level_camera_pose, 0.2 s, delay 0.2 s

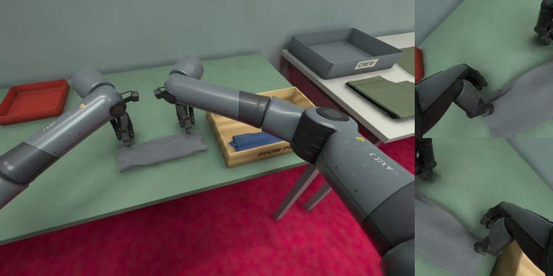R -76 492 489, 12 92 -37, -29 38 88, 46, tips 17 16 123, 26 78 125, 6 77 124, -15 78 121. L -268 491 430, 13 92 -37, 29 -39 -87, 46, tips 17 -16 124, 26 -78 125, 6 -78 124, -15 -78 121. Base. Head 0 49. Camera 536, 0 75 66, 100 0 0
R481623372512592463471538588046t500500500i500500500m500500500r500500500 L433623358513592463529461413046t500500500i500500500m500500500r500500500 B500500500 E500500

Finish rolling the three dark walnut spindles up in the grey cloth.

R484618367505599484470517594046 L435618352506599485531484407045i499501500
